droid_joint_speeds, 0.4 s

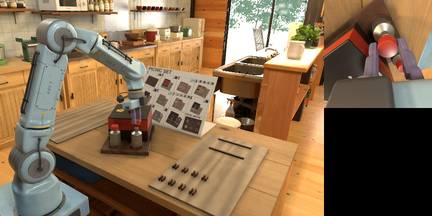R joints 11 13 -2 111 -34 71 55, 447 -129 138, -12 -20 -97, -97 -17 15, 29. Torso joints 402. Base. Camera -310 -752 563, 78 52 -36, 56 -83 2

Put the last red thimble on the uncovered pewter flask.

[0.00, 0.03, 0.00, 0.04, 0.02, -0.08, 0.04, 0.66, 0.000, 0.000, 0.000, 0.000]
